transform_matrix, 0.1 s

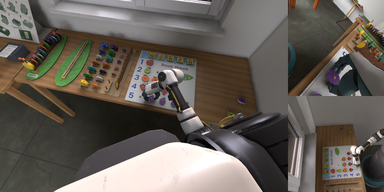R 400 -207 783, 0 0 -100, 37 93 0, 32, tips 15 21 124, 24 69 125, 6 68 125, -10 43 56, -22 42 51. Base. Camera 56 -28 1497, 46 -18 -87, -36 -93 0
matrix: -0.929 0.370 0.003 0.400 0.370 0.929 0.000 -0.207 -0.003 0.001 -1.000 0.783; gripper: 0.032; thumb: 0.015 0.021 0.124; index: 0.024 0.069 0.125; middle: 0.006 0.068 0.125; ring: -0.010 0.043 0.056; little: -0.022 0.042 0.051
base: 0.000 0.000 0.000

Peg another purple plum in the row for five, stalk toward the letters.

matrix: -0.929 0.370 0.004 0.400 0.370 0.929 0.000 -0.206 -0.004 0.001 -1.000 0.780; gripper: 0.035; thumb: 0.015 0.019 0.124; index: 0.024 0.071 0.125; middle: 0.006 0.070 0.125; ring: -0.010 0.042 0.056; little: -0.021 0.041 0.051
